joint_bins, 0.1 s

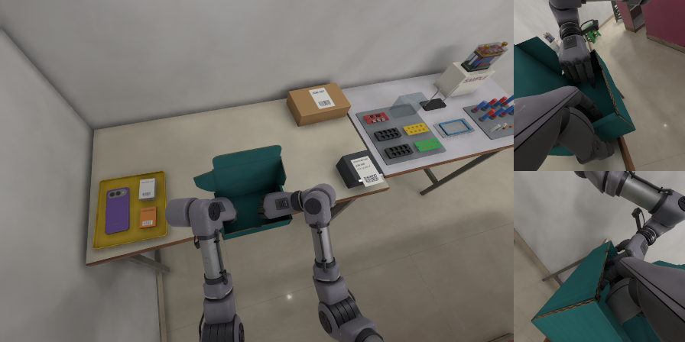R joints 31 -9 92 41 -97 -84, 593 -58 841, 38 23 -90, -10 97 20, 8, tips 16 30 124, 22 64 126, 5 44 74, -11 40 66, -27 38 59. L joints 38 -13 85 21 -109 -62, 581 91 849, 3 8 -100, -21 98 7, 26, tips 17 -18 125, 22 -59 124, 5 -60 122, -12 -60 120, -27 -39 54. Torso joints 355. Base. Camera 342 78 1634, 45 -16 -88, -24 -97 5

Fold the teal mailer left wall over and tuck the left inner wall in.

128 128 128 128 128 128 77 128 128 128 128 128 128 128 128 128 128 128 128 128 128 128 128 128 131 130 127 131 50 127 127 128 128 122 129 128 135 111 128 137 111 128 128 129 128 128 128 128
